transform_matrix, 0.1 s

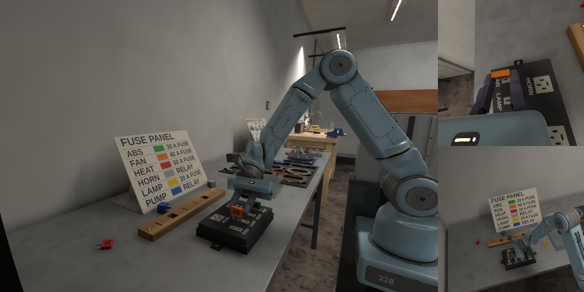R 380 -402 85, 84 -2 -55, -3 -100 -1, 28. Base. Camera 842 -182 323, -85 -49 -16, -50 86 2
matrix: 0.545 -0.028 0.838 0.380 -0.022 -1.000 -0.019 -0.402 0.838 -0.009 -0.546 0.085; gripper: 0.028
base: 0.000 0.000 0.000

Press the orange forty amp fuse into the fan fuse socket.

matrix: 0.539 -0.019 0.842 0.381 -0.014 -1.000 -0.013 -0.403 0.842 -0.005 -0.539 0.080; gripper: 0.001
